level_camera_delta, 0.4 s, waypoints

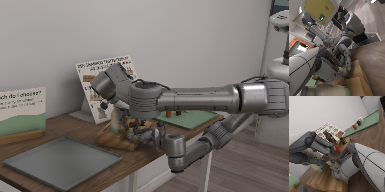R -5 616 1487, -93 28 26, 27 0 96, 11, tips 16 32 134, 17 70 135, 7 49 68, -11 46 60. L -14 580 1490, 6 96 29, -99 8 -8, 11, tips 16 -37 134, 26 -65 135, 7 -63 134, -11 -47 60. Base. Camera 1497, 2 28 96, 100 -7 0

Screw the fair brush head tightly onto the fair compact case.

R500500500501500500489t501516496i501486496m500499501r500499501 L499501500500500500502t500501500i500499500m500499500r500501500 B500499500
